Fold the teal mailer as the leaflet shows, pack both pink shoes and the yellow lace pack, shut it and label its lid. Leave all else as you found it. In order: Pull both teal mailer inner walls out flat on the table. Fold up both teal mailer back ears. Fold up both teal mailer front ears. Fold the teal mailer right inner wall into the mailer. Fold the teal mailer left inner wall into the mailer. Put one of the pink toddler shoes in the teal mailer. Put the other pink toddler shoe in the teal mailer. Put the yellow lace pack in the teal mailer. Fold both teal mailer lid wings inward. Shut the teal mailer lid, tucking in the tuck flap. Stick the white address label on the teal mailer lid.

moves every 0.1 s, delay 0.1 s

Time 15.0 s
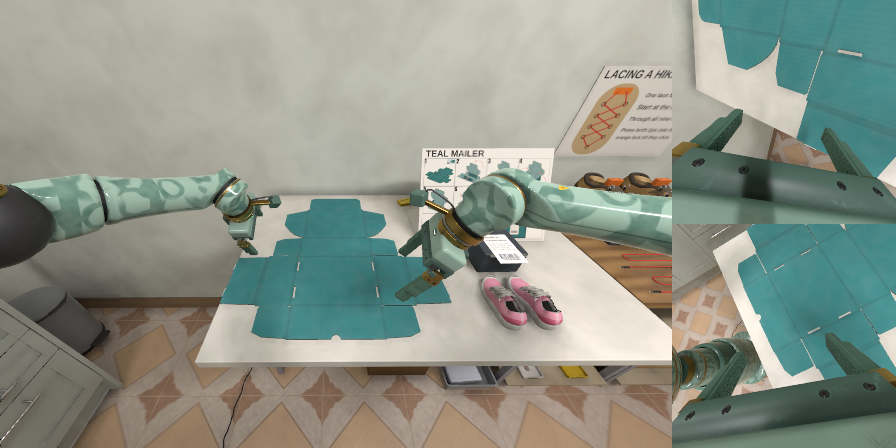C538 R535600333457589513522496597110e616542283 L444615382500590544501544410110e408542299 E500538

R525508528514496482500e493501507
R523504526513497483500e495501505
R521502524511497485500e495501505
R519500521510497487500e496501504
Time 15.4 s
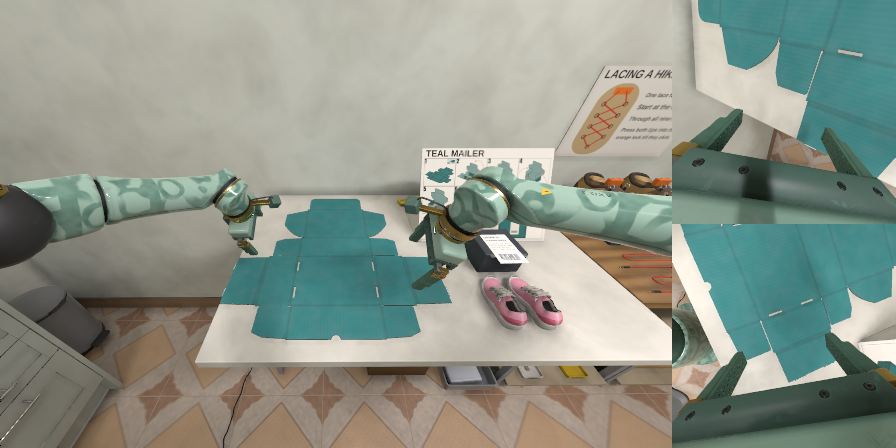C538 R546603345480593529511472595110e613543285 L443615382500590544501544410110e407542299 E500538

R516499518509498488500e497501503
R514498515508499489500e495500504
R511497512506499491500e495500504
R508497510504499493500e498500502
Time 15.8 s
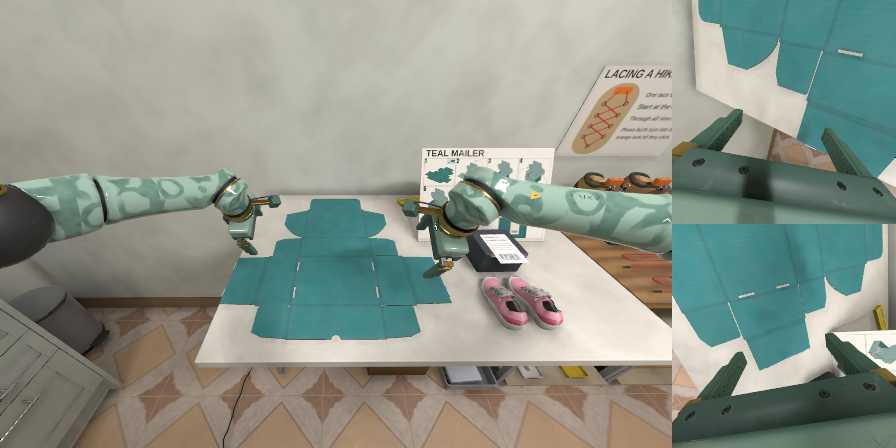C538 R552603353494592540503460592110e612543286 L443615382500590544501544410110e408542299 E500538

R506498507503500495500
R504499504503500497500
R502499501
hold
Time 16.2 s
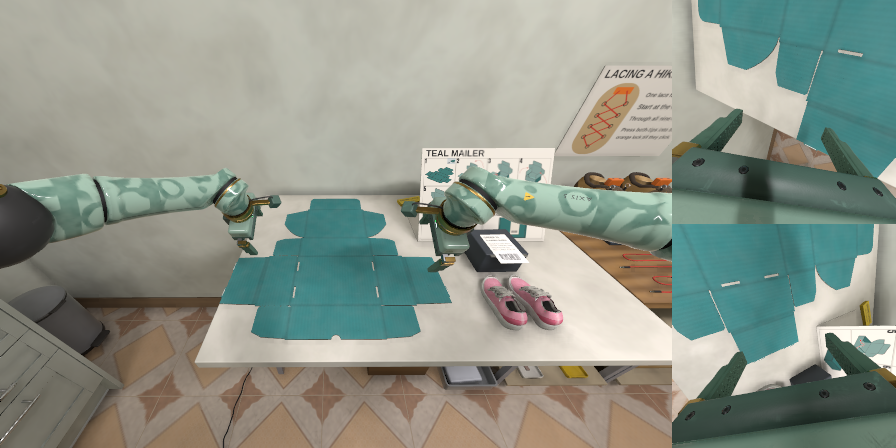C538 R555602355500590544499456590110e611543286 L444615382500590544501544410110e408542299 E500538

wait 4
R500499499
hold
hold
R499511518500500500460 L500507502500500500460
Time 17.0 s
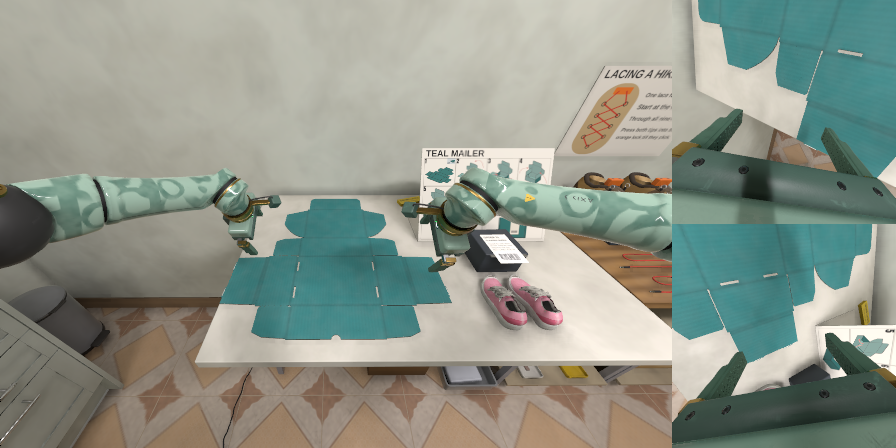C538 R555602355500590544499456590110e611543286 L444615382500590544501544410110e407542299 E500538

R499523537500500500460 L500514504500500500460
R499531546499500500460 L499518506500500500460
R500530545500500500460 L499517506500500500460
R500530540501500500460 L500516504501501500460
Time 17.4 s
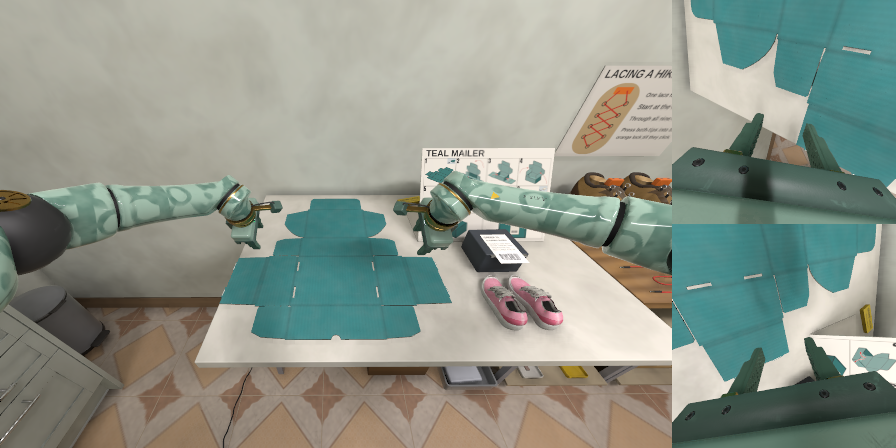C538 R554614372500590543499457590030e601550294 L443622384500590543501543410030e410547300 E500538

R500531535501500500470 L500516504501500500470
R500533531 L500517504
R500532525 L500516504
R500520514 L499509503
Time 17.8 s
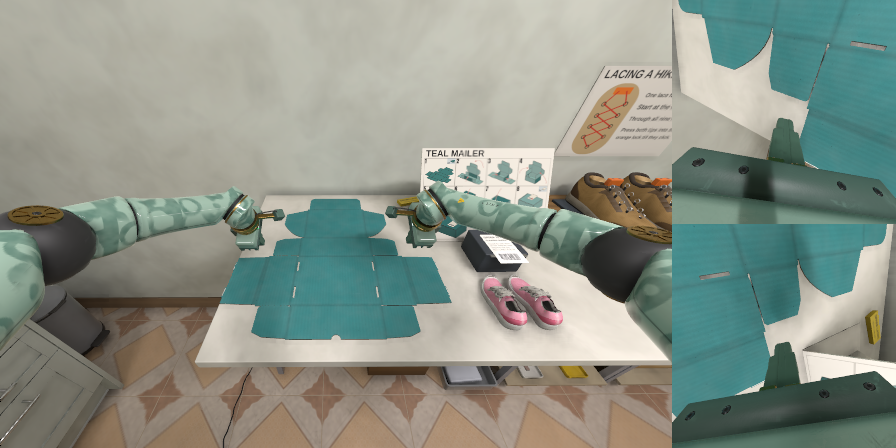C538 R554628386499591543499457590000e586559300 L443629386500590544501544410000e414552301 E500538

hold
R501499500
hold
R500502500 L500502499
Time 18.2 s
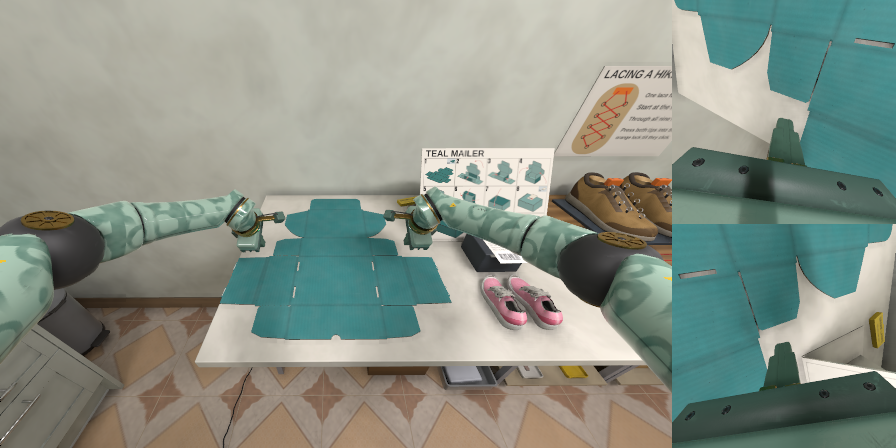C538 R554629387499590543499457590000e585560300 L443630386500590544501544410000e414553301 E500538

R500510498 L500510498
R500519496 L500519496
R500520497 L500519497
R500515498 L500514498
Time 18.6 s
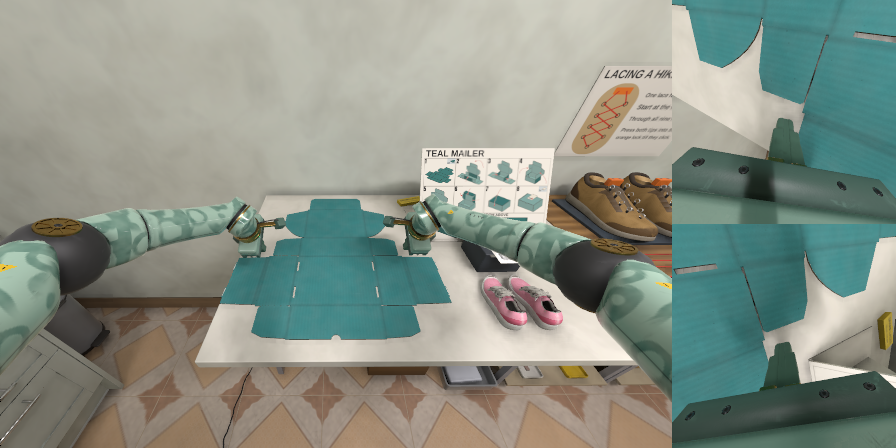C538 R554636386500590543499457590000e584564300 L443636385500590544501544410000e415557301 E500538

R500507499 L500508499
L500502499
hold
hold
